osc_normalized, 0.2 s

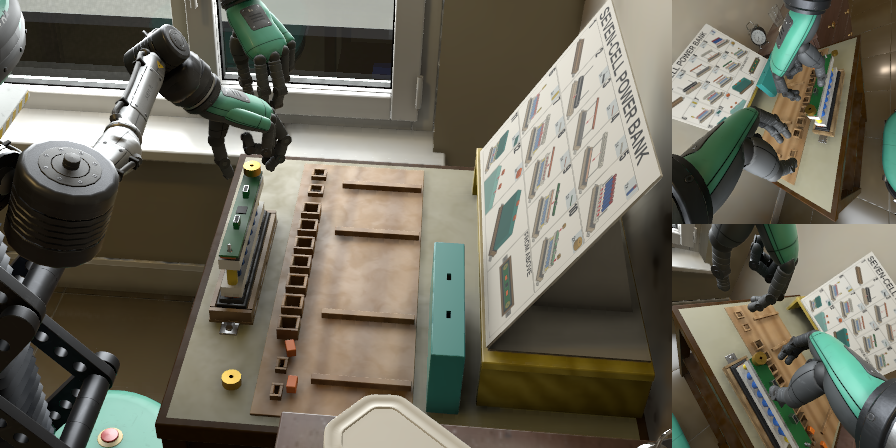R 390 78 948, 5 -3 -100, 87 49 3, 43, tips 15 17 125, 24 75 126, 7 75 125, -10 41 61, -22 40 55. L 380 215 973, 1 -1 -100, -68 74 -1, 32, tips 15 -23 125, 24 -70 126, 6 -70 126, -10 -40 66, -22 -39 60. Base. Camera 626 -1024 1714, -8 79 -61, 99 11 0

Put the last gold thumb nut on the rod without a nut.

[0.018, -0.277, -0.027, -0.001, 0.009, 0.137, 0.02, 0.000, 0.000, 0.000, 0.000, 0.000, 0.000, -0.006, 0.001, 0.002, 0.000, 0.000, 0.000, 0.005, 0.001, 0.007, 0.012, -0.267, -0.085, -0.020, -0.004, 0.034, 0.34, 0.000, 0.000, 0.000, 0.000, 0.000, 0.000, 0.000, 0.000, 0.000, 0.000, 0.000, 0.000, 0.000, 0.000, 0.000, 0.000, 0.000, 0.000]
